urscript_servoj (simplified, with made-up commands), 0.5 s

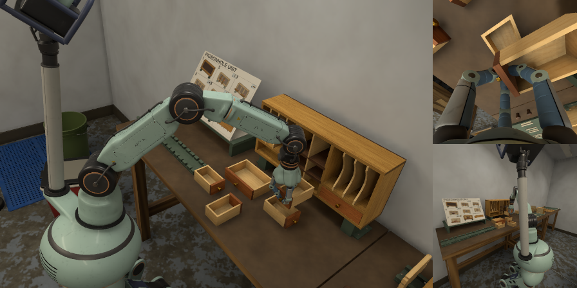R joints 48 35 73 10 64 20, 401 -438 111, 5 -1 -100, 32 -95 3, 10, tips 0 -11 146, 12 7 146, -12 7 146. Torso joints 230. Base. Camera -446 -825 943, 63 53 -57, 67 -74 6
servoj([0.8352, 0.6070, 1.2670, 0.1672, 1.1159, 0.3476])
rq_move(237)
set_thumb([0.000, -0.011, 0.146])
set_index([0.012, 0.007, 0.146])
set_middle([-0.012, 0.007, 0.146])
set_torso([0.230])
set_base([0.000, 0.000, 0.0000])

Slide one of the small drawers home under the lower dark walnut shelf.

servoj([0.8227, 0.6391, 1.1991, 0.1615, 1.1519, 0.3481])
rq_move(255)
set_thumb([0.001, 0.004, 0.138])
set_index([-0.011, -0.005, 0.130])
set_middle([0.010, -0.002, 0.132])
